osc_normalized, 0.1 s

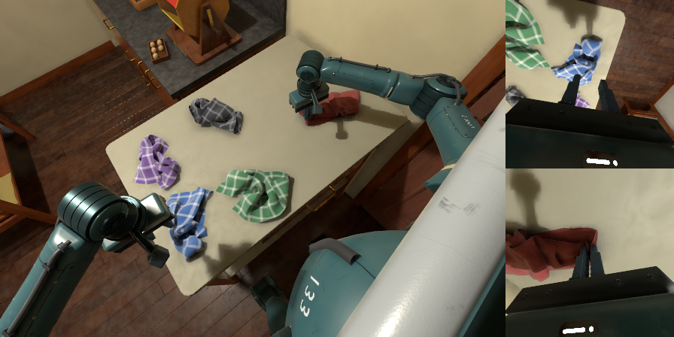R 508 -306 847, -2 -9 -100, 19 98 -9, 5. L 376 233 1014, 10 0 -99, 0 100 0, 35. Base. Camera 153 85 1505, 41 -17 -90, -56 -83 -9

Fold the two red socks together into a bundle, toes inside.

[0.001, -0.004, 0.019, 0.000, 0.000, 0.000, 0.88, 0.000, 0.000, 0.000, 0.000, 0.000, 0.000, 0.37, 0.000, 0.000, 0.000]
